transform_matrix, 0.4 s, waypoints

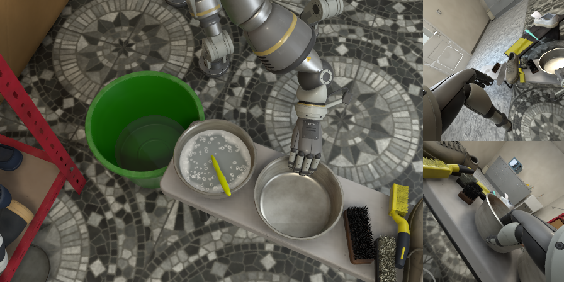R 663 -154 32, 25 -19 -95, 84 -44 31, 1, tips 14 37 105, 18 52 106, 3 49 106, -10 49 101, -23 52 92. L 582 79 394, 0 0 -100, -100 0 0, 81, tips 13 10 103, 18 -89 104, 3 -89 105, -11 -90 102, -24 -88 86. Camera 971 -497 1052, -40 16 -90, 40 92 -1
right matrix: 0.482 0.841 0.245 0.663 0.875 -0.445 -0.192 -0.154 -0.053 0.307 -0.950 0.032; gripper: 0.001; thumb: 0.014 0.037 0.105; index: 0.018 0.052 0.106; middle: 0.003 0.049 0.106; ring: -0.010 0.049 0.101; little: -0.023 0.052 0.092
left matrix: -0.001 -1.000 0.000 0.582 -1.000 0.001 0.000 0.079 0.000 0.000 -1.000 0.394; gripper: 0.081; thumb: 0.013 0.010 0.103; index: 0.018 -0.089 0.104; middle: 0.003 -0.089 0.105; ring: -0.011 -0.090 0.102; little: -0.024 -0.088 0.086

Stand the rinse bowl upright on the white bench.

right matrix: 0.481 0.841 0.246 0.663 0.875 -0.444 -0.193 -0.154 -0.053 0.308 -0.950 0.044; gripper: 0.025; thumb: 0.013 0.020 0.103; index: 0.018 0.061 0.105; middle: 0.003 0.061 0.105; ring: -0.010 0.062 0.102; little: -0.022 0.063 0.092
left matrix: 0.000 -1.000 0.000 0.582 -1.000 0.000 0.000 0.079 0.000 0.000 -1.000 0.394
